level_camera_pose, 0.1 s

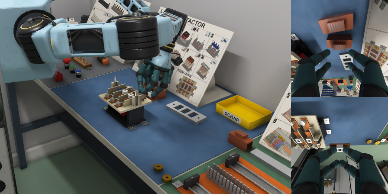R 18 521 1031, -33 91 -24, 58 0 -81, 11, tips 18 -12 131, 19 15 131, -19 6 128, -19 -6 128. L 64 600 1270, 16 93 -34, 90 0 43, 43, tips 19 29 131, 19 -30 131, -19 -30 131, -19 29 131. Base. Camera 681, 1 47 88, 100 -3 0
R505630508467591476558500419011t500500500i500500500m500500500r500500500 L516650567516593466590500543043t500500500i500500500m500500500r500500500 B500500500

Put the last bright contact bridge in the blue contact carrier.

R497626519485591462593500463000t500511496i500482492m500493497r500507497 L516650568516593466590500543043m500501501
